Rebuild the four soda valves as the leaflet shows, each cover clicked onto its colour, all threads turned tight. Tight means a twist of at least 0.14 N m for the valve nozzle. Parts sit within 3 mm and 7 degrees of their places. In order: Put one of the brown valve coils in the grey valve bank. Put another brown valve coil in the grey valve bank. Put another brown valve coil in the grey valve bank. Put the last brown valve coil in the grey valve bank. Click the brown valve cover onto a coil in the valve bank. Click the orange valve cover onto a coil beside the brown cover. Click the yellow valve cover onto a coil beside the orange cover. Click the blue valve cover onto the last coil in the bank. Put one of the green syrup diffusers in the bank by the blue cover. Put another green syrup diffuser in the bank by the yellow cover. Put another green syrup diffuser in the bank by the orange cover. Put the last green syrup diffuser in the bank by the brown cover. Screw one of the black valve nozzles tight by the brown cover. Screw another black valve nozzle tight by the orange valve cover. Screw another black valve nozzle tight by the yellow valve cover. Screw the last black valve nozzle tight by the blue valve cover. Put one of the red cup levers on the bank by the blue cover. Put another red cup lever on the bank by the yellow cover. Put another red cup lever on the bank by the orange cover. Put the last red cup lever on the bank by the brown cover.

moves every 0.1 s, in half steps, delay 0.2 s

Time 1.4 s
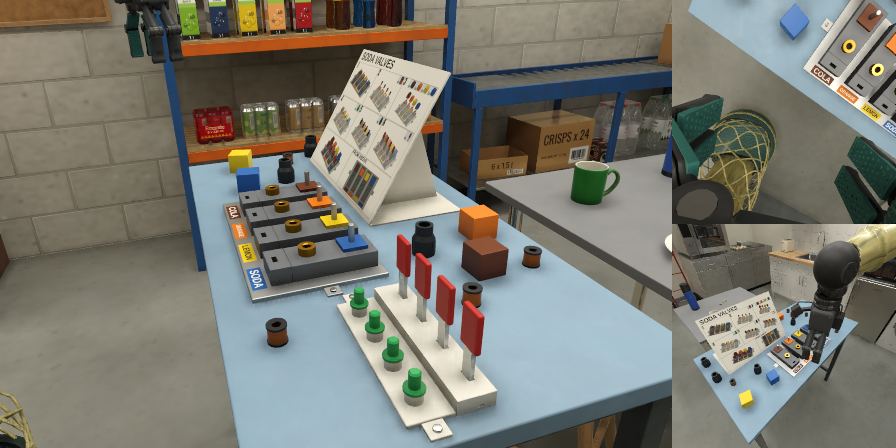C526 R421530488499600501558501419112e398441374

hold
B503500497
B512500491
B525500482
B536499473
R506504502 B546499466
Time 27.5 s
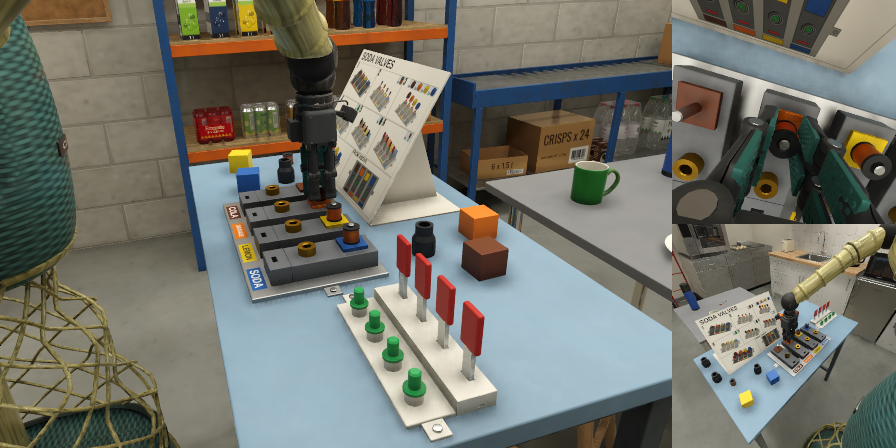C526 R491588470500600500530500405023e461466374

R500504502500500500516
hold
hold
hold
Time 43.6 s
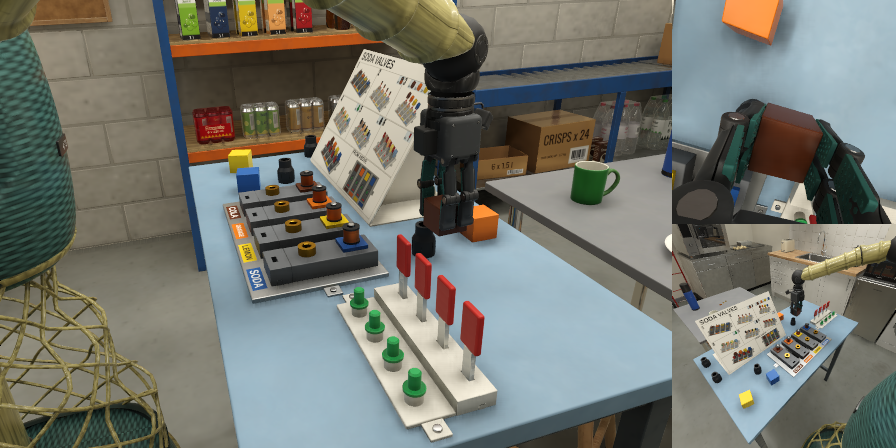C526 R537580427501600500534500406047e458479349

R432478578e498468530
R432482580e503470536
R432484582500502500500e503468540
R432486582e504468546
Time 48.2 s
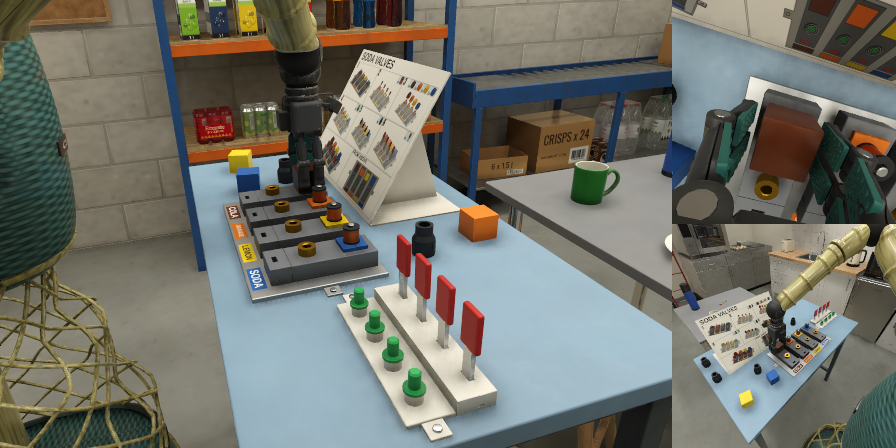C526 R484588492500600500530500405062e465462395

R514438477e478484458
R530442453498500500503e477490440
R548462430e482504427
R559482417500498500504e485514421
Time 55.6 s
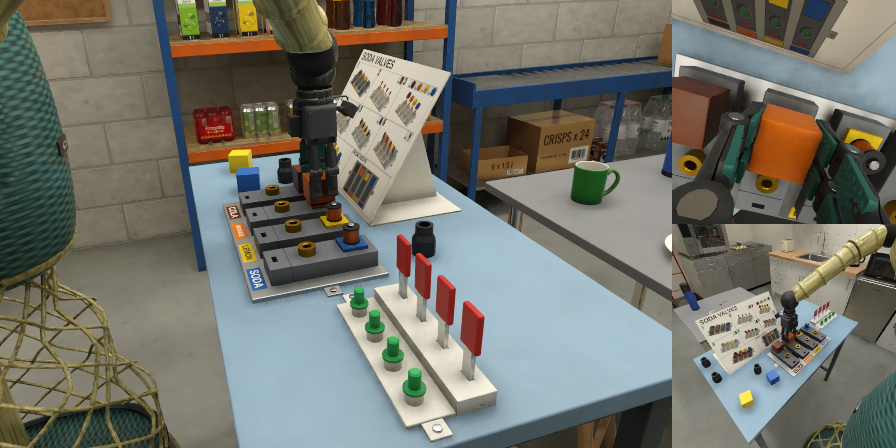C526 R491586470500600500530500405047e460464373

R498526502
R498532502
R498534502
hold
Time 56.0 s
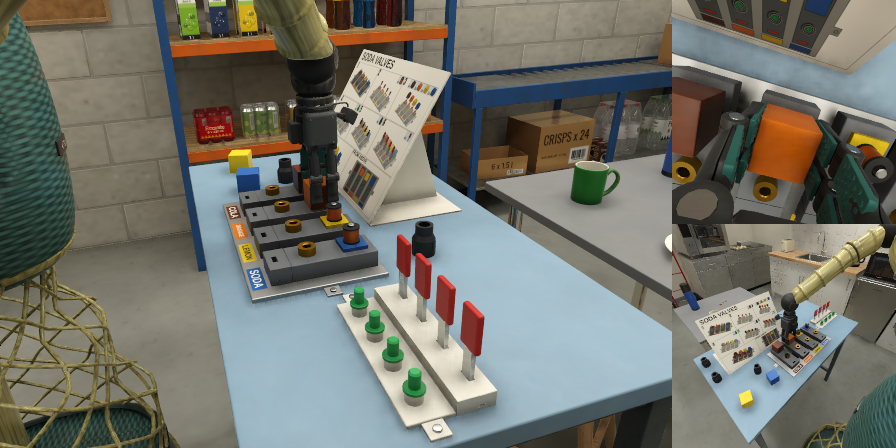C526 R491588470501600500530500405047e461464375

hold
R498516502e508514495
R498500502e501508490
R498496502
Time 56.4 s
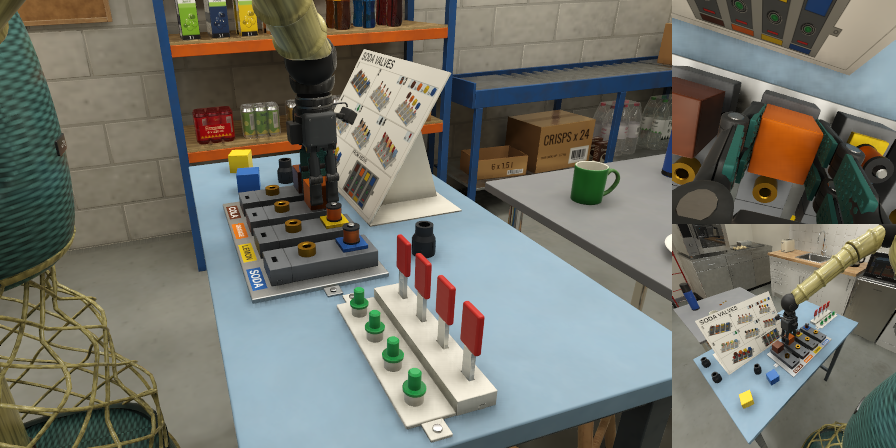C526 R491588470501600499530499405047e461464375

R498496502
hold
hold
R498496502500500502515
hold
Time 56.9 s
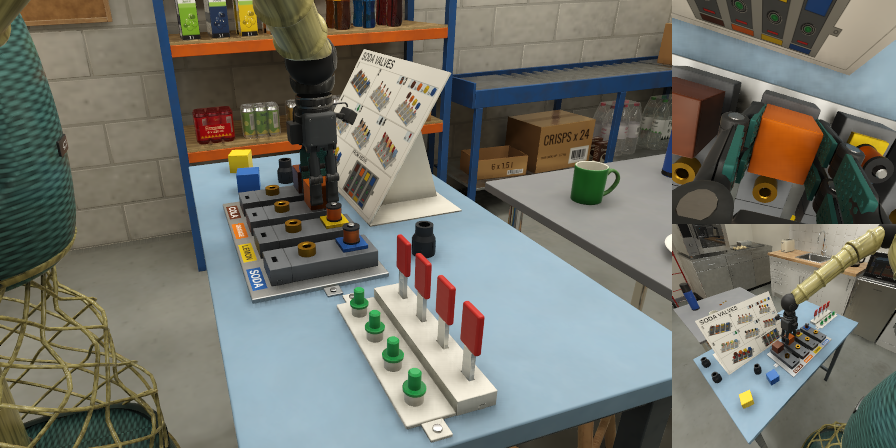C526 R491588470501600500530499405047e461464375

hold
hold
hold
hold
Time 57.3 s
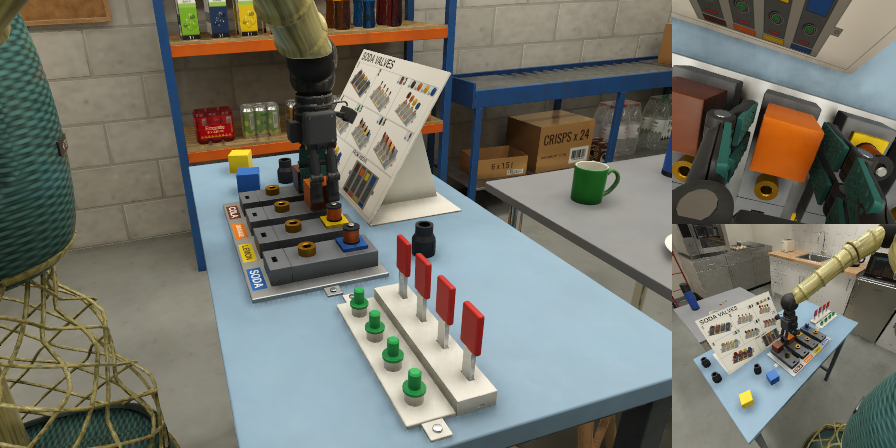C526 R491588470500600500530500405062e461465374

R500478500
R498454504
R488442519500502500500e482476499
R473442538500504500503e485472517
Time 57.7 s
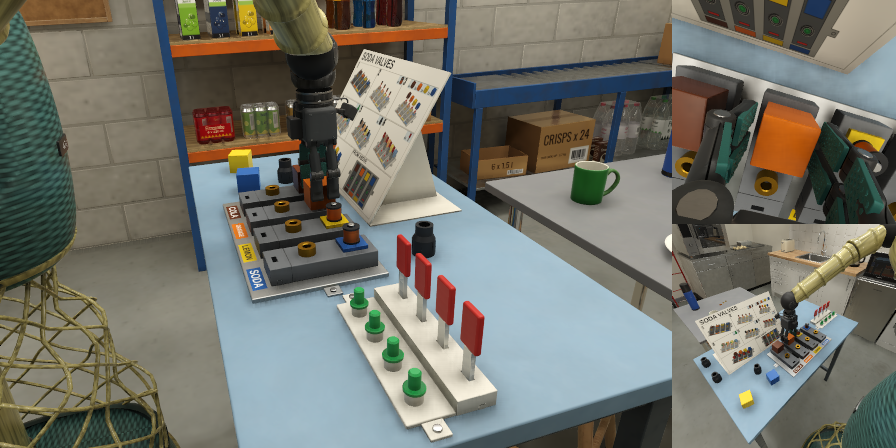C526 R491585470500600500530500405062e460464374

R461460563500506500500e494470545
R450480578500508500504e502470570
R445492587500510500500e505474582
R445496587500510500500e503476586
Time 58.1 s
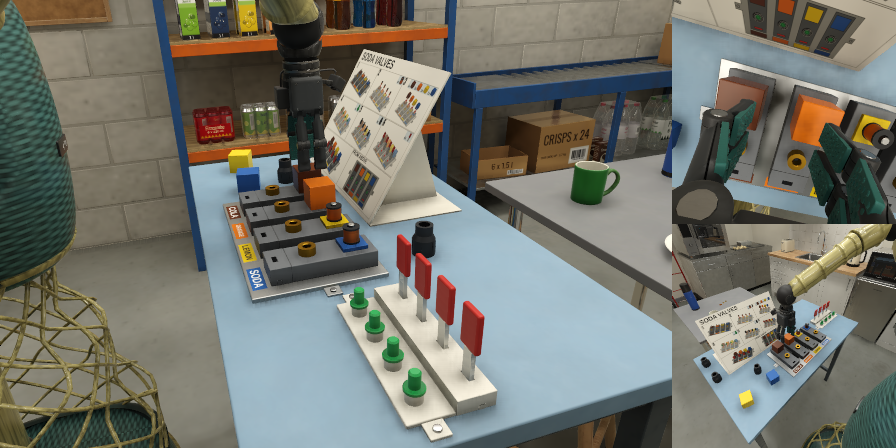C526 R484574480500600500527500404066e457458378

R445500585500510502500e503480586
R445502585500510502505e501484586
R445504587502510500500e497486589
R445506585502512500500e493488589
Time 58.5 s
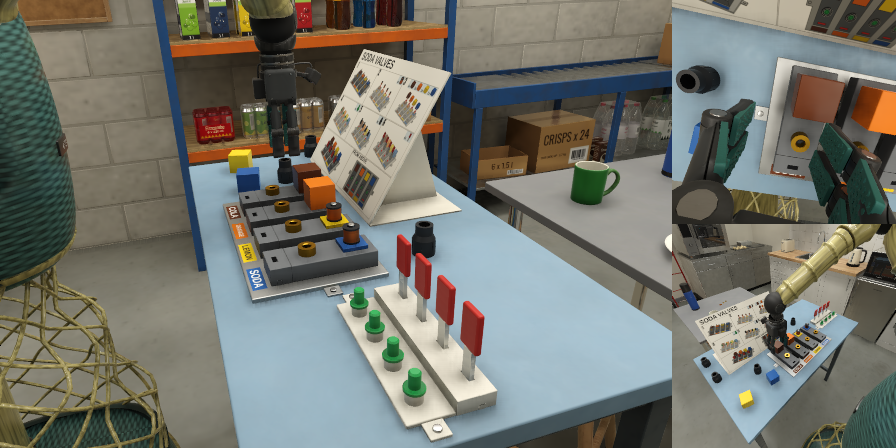C526 R470574502500600499518499402072e458451402

R445508585502512500500e491490591
R445510585502510500503e489494591
R447510585500510500500e487496591
R447512585500512502500e485498591
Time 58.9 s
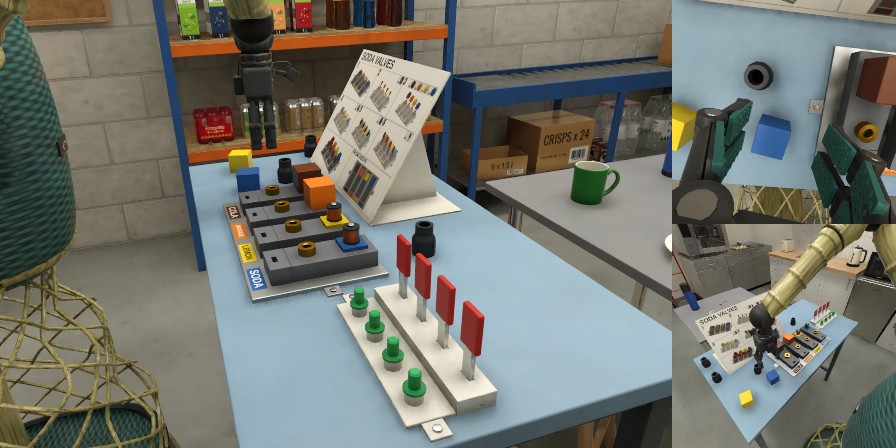C526 R458575520501600500510500400074e455448423

R445516585502510502500e483502592
R447518583502510500500e481506590
R448522579500508500500e481510586
R454526572502506500500e482514580
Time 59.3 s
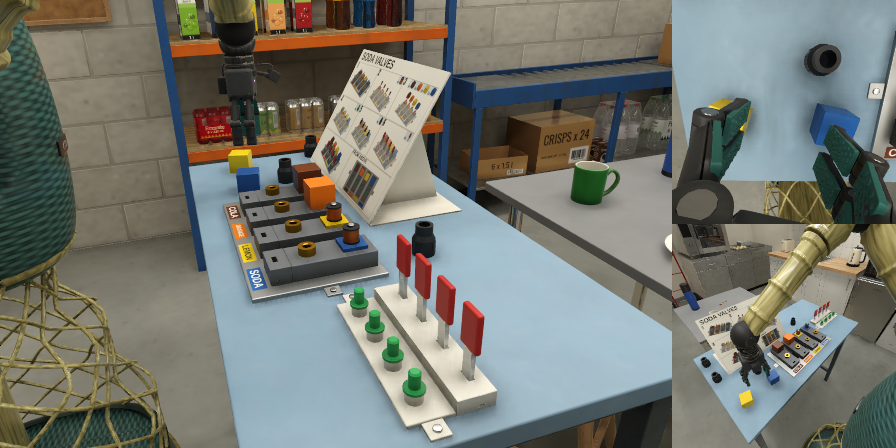C526 R448578537500600500502500400074e452448439

R466528551502506500500e489514559
R480526530e493512539
R493516511
R498504502
